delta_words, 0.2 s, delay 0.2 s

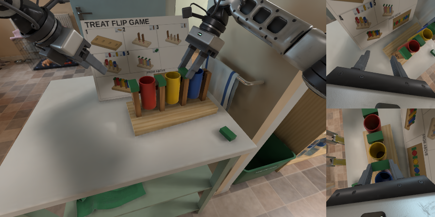R 72 219 427, -46 87 -18, -35 0 94, 46. L -193 181 378, 28 82 50, 87 0 -50, 59. Base. Camera 377, 0 67 75, 100 0 0

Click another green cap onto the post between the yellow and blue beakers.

R down 14 tipaway 0 close 12 L right 0 B500500500
